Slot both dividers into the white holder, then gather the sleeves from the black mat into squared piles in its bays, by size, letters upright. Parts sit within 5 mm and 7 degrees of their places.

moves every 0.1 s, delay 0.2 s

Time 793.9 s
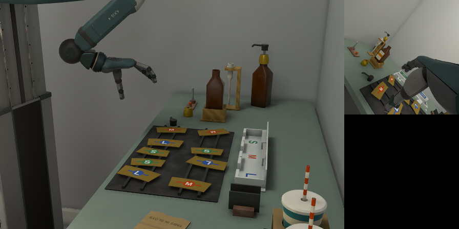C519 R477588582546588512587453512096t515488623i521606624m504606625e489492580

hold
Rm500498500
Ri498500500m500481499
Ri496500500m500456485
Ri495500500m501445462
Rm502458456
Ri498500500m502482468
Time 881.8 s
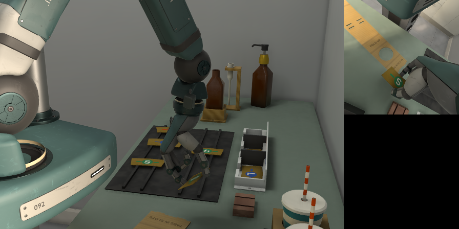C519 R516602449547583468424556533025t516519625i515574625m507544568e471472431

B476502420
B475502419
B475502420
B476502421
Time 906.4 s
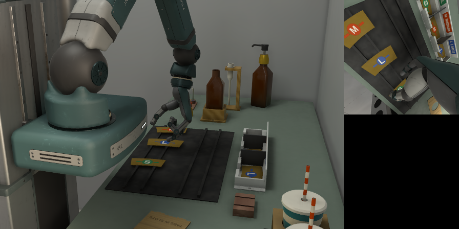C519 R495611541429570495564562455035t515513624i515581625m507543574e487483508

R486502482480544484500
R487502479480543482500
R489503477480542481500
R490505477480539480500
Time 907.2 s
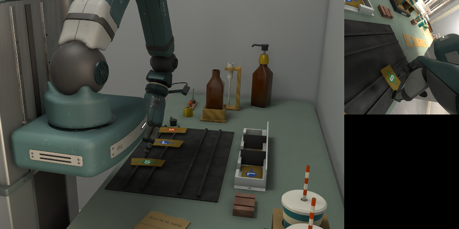C519 R487615525481598508487505401035t515513624i515581625m506543574e481484513

hold
R500500499
hold
R501501500
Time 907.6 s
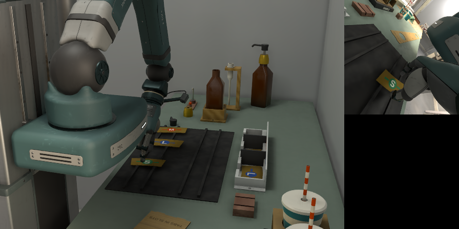C519 R487619522489599503476500403035t515513624i515581625m506543574e482487515

R502505501
R503510502500500501500
R503512501
R501511500
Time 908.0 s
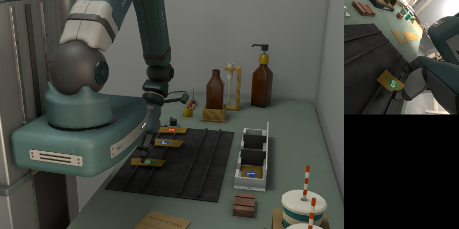C519 R488622523488599503476500403035t515513624i515581625m506543574e483488517

R500508500
R500505500
hold
hold
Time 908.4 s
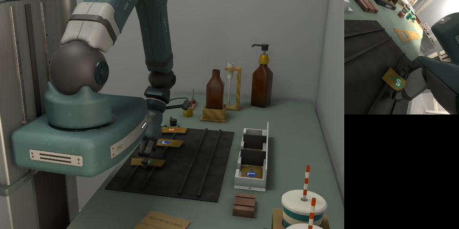C519 R488625523488599503476500403035t515513624i515581625m506543574e484491519

hold
Rt500504500i500495500
hold
Rt500504500i500495500
Rt500504500i500495500
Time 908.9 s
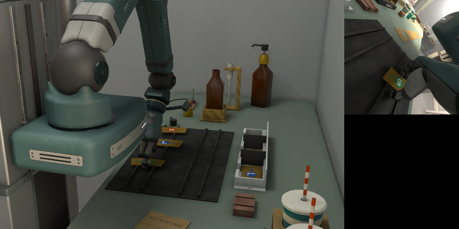C519 R488625523488599503476500403031t515515624i515577625m506543574e484491519

Rt500504500i500495500
Rt500504500i500495500
Rt500503499i500497499m500500499
Ri501496499m500500497
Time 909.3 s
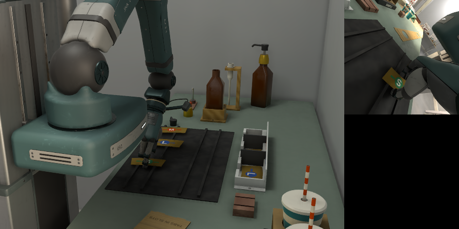C519 R488625523488599503476500403027t515517625i515574626m507543574e484491519

Rt500505499i501495499
Rm500500497
Rm500500497
hold
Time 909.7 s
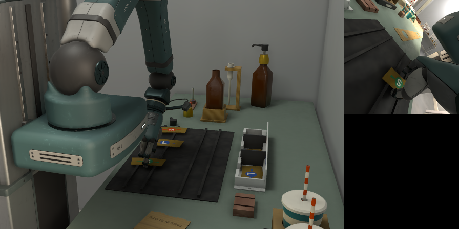C519 R488625523488599503476500403026t515518624i515573625m507543571e484491519

hold
R500490500
R500479501501498501500
R503472507506490507500
R506471515510480513500
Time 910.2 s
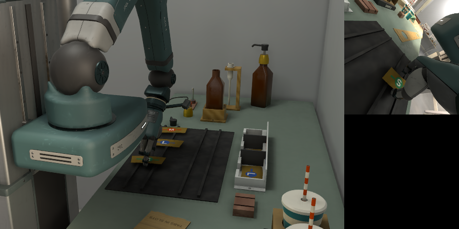C519 R488621523487599503477500403026t515518624i515573625m507543569e483488516

R510480521515471519500
R512490524518464521500
R513495524520460522500
R513497522520459520500
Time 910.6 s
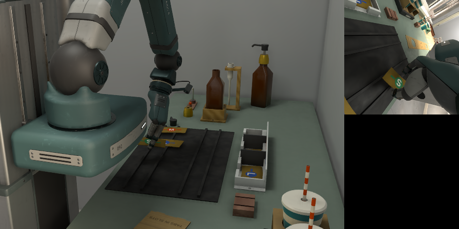C519 R491612533454588512521524405026t515518624i515573625m507543569e484483510

R514498520520458519500
R515498518519457517500
R516498515519456516500
R518498512518455514500
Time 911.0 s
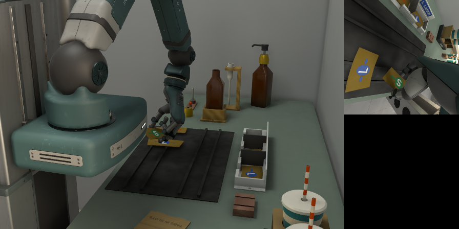C519 R496610540430572500556554438026t515518624i515573625m507543569e488484509

R520497510517455513500
R522497509517454511500
R524496508517453509500
R526495507516453508500
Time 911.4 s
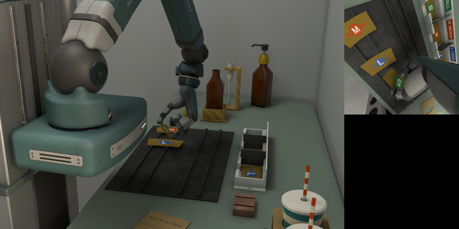C519 R506608544430561463564577506026t515518624i515573625m507543569e492486510

R529495506514452507500
R532496506513452506500
R534495507513452504500
R536495508512452502500
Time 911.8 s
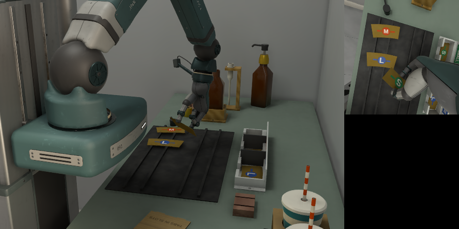C519 R520607546461567436532575559026t515518624i515573625m507543569e496489509

R537495509511451501500
R539495510510450500500
R541495513509450499500
R541496514508451497500
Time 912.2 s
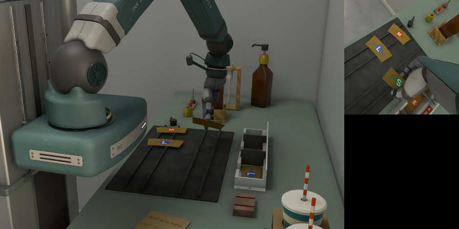C519 R536605549503576435486565575026t515518624i515573625m507543569e499491509

R541497516507450496500t502505500i500495500m500500499
R541497518506450495500
R539501519505453494500
R535506518504458493500
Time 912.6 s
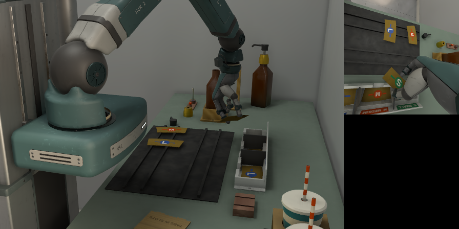C519 R556604558547580463440560553026t516518624i515573626m507543569e503494510

R525513513502470495500
R514517508501482497500t499505499
R506513504501492498500
hold
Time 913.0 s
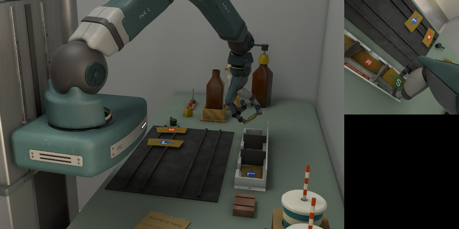C519 R568609565564577492426564523026t517518624i515573626m507543568e507500512

hold
R499499499500500500500
R499501499500499500500
R498507499501497499500
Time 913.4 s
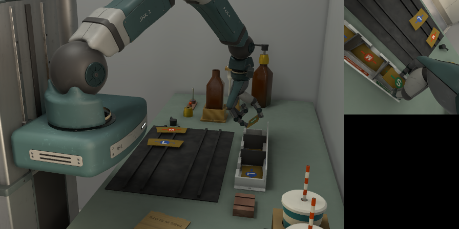C519 R568610565565576493427564522026t516518624i515573626m507543568e507501512

R498515498502496498500
R498520498
R499520499
R499517500500499500500
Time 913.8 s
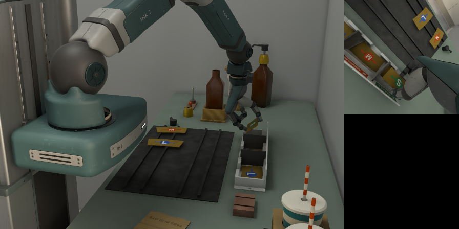C519 R568616565566575497427565520026t516518624i515573626m507543568e508502512

R499512500t499503500i500496499
R499506500t500501500i500499500
R499502500t500499500i500501500
Rt500497500i500504500
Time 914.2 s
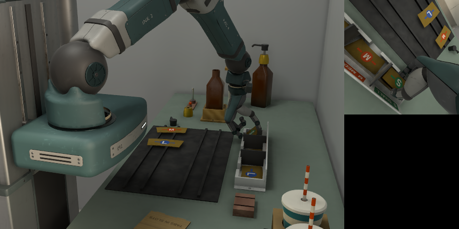C519 R567621565566575498427565520026t515517624i515573626m507543568e509505514

Rt500495500i500505500
Rt500494500i500507500m500500503
Rt500498500i500504500m500500504
Rm500500504
